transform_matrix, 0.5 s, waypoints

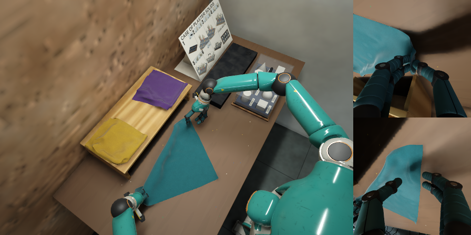R 581 -266 59, 14 35 -93, -50 -78 -37, 42, tips 0 -30 146, 12 29 147, -12 29 146. L 579 184 57, 14 -35 -93, 43 87 -25, 0, tips 0 8 146, 12 -8 146, -12 -7 148. Base. Camera 285 267 1121, 31 -41 -86, -83 -55 -4
right matrix: 0.854 -0.502 0.139 0.581 -0.516 -0.780 0.354 -0.266 -0.069 -0.374 -0.925 0.059; gripper: 0.042; thumb: 0.000 -0.030 0.146; index: 0.012 0.029 0.147; middle: -0.012 0.029 0.146
left matrix: -0.891 0.431 0.145 0.579 0.362 0.866 -0.345 0.184 -0.274 -0.255 -0.927 0.057; gripper: 0.000; thumb: 0.000 0.008 0.146; index: 0.012 -0.008 0.146; middle: -0.012 -0.007 0.148
base: 0.000 0.000 0.000

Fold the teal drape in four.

right matrix: 0.917 -0.379 0.123 0.559 -0.398 -0.860 0.318 -0.299 -0.015 -0.341 -0.940 0.082; thumb: 0.000 -0.030 0.145
left thumb: 0.000 -0.006 0.139; index: 0.012 0.001 0.143; middle: -0.012 0.007 0.142
